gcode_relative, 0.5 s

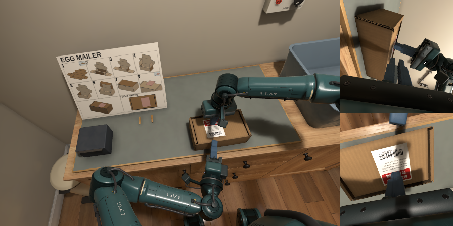R 489 21 98, -1 8 -100, -4 100 8, 0. L 385 42 113, 94 -30 -15, 16 1 99, 9. Base. Camera 163 174 718, 53 2 -85, -10 -99 -8

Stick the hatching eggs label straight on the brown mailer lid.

T1 G91 G1 X-23.4 Y-2.1 Z5.3
T2 G91 G1 X-33.9 Y5.4 Z7.6 A0.0 B0.0 C0.0 S9.3
